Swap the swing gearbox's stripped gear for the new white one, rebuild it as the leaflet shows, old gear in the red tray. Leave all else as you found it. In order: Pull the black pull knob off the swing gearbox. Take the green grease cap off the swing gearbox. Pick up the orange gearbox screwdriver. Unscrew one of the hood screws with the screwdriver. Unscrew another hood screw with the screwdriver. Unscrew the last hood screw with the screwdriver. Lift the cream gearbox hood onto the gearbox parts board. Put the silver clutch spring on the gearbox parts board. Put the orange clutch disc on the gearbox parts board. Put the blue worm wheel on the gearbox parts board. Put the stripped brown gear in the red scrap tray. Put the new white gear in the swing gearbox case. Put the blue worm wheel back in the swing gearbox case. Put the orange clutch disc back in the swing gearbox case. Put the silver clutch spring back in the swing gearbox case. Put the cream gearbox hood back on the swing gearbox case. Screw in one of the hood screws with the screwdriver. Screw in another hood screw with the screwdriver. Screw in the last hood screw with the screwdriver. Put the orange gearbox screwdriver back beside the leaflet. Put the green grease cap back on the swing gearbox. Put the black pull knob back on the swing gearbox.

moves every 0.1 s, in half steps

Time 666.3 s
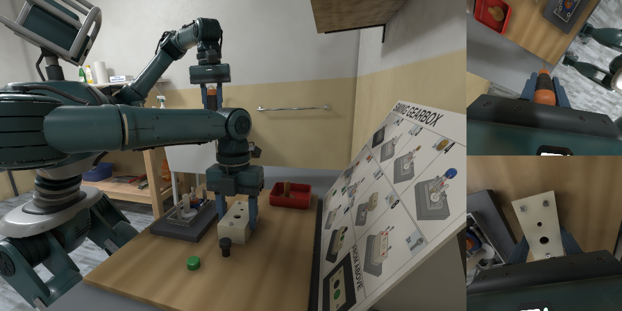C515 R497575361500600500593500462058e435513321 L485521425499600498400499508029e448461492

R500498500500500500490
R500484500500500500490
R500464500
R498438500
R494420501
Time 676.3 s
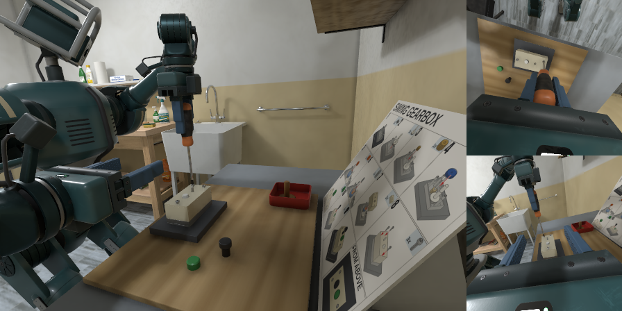C515 R459531340538500593593500462076e365519288 L470528389498600501544500590029e459474463

L504510502500612500500e518528504
L504510502500614500500e516528501
L504510500500614500500e516528501
L504510500500612500500e514526501
L504510500500612500500e512524501
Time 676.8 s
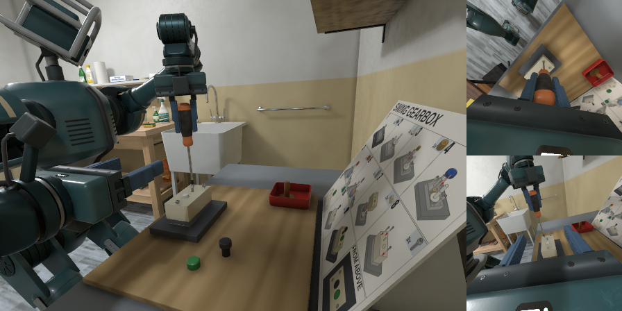C515 R459531340538500593593500462076e365519288 L470528390500600502600500505029e463481463

L504510498500612500500e512526499
L504510498500612500500e512526499
L502510498500612500500e512524499
L502510498500614500500e510522499
L502510496500614500500e510524499
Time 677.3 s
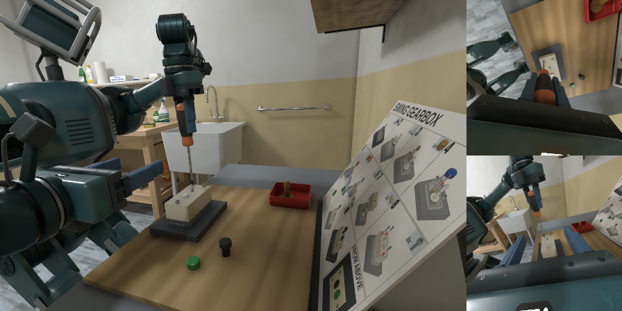C515 R459531340538500593593500462076e365519288 L471528389502600500553499415029e466486463

L502510496502612500500e508524497
L500510496502614500500e508522497
L500510498500614500500e508522499
L500510498500612500500e508522499
L500508498502600500500e506520499
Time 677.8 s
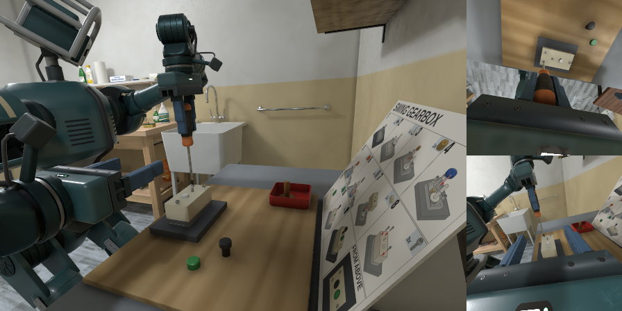C515 R459531340538500593593500462076e365519288 L471528388502600498452500412029e467491462

L500500500502538500500e500504498
L502492502502470502500
L502488504500422502500
L500490504500398500500e494478501
L500496502502390500500e490472503
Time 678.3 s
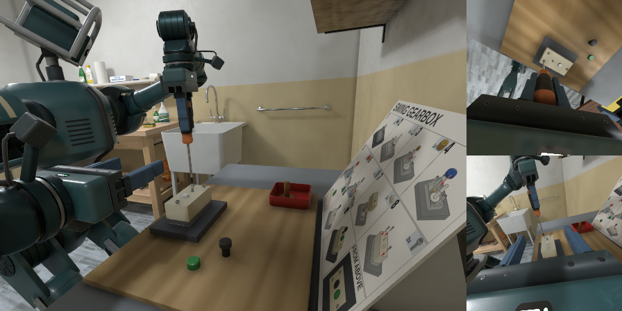C515 R459531340537500593593500463076e365519288 L471526389502600500501500400029e467489462

L500498502502388500500
L498500502500388500500
L498500502500388500500
L498498502500386500500e490476503
L498498502500386500500
